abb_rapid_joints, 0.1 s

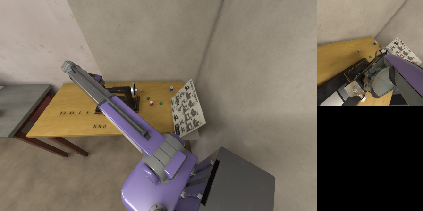R joints 6 94 296 -34 -110 113, 772 -183 1050, 1 0 -100, -58 -81 0, 10, tips 15 35 121, 24 60 122, 6 60 122, -8 29 64, -17 31 56. Torso joints 696. Base. Head -55 52. Camera 1 110 1669, 35 -50 -79, -82 -58 0
MoveAbsJ [6.2,94.1,296.5,-34.0,-110.0,112.5], vmax, fine, tool0;
g_MoveTo 9.7;
Set_thumb [15.0,35.4,121.3];
Set_index [23.9,60.5,122.5];
Set_middle [6.0,59.8,121.9];
Set_ring [-8.0,28.9,64.3];
Set_little [-17.1,31.1,56.3];
Set_torso [696.5];
Set_base [0.0,0.0,0.0];
Set_head [-54.9,52.1];

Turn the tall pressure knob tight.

MoveAbsJ [6.4,94.0,303.0,-33.5,-111.9,114.1], vmax, fine, tool0;
g_MoveTo 0.0;
Set_thumb [16.1,48.0,116.8];
Set_index [22.2,53.1,120.3];
Set_middle [6.0,56.0,120.3];
Set_ring [-8.7,29.3,63.1];
Set_little [-16.7,31.1,56.9];
